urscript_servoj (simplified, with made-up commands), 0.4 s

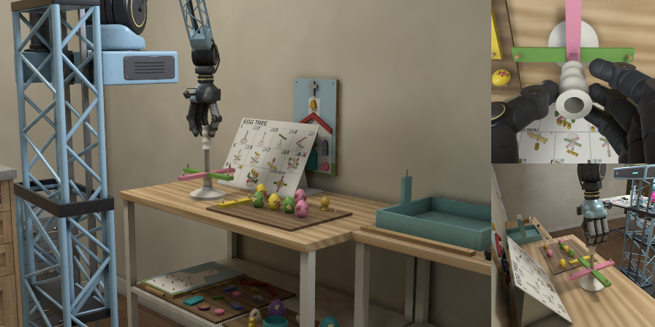R joints -40 57 0 86 0 36 -55, 640 480 252, 1 0 -100, -9 100 0, 31, tips 0 -28 176, 30 26 178, 0 27 179, -30 23 178. Torso joints 863. Camera -668 -1558 527, 58 80 -16, 81 -59 -1
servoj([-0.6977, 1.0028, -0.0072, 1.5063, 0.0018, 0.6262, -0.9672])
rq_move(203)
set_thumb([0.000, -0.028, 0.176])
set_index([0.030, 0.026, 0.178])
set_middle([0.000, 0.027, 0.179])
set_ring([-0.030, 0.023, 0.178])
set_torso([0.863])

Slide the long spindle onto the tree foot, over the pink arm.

servoj([-0.6938, 1.0759, -0.0028, 1.4780, -0.0042, 0.5805, -0.9636])
rq_move(228)
set_thumb([0.000, -0.026, 0.176])
set_middle([0.000, 0.024, 0.178])
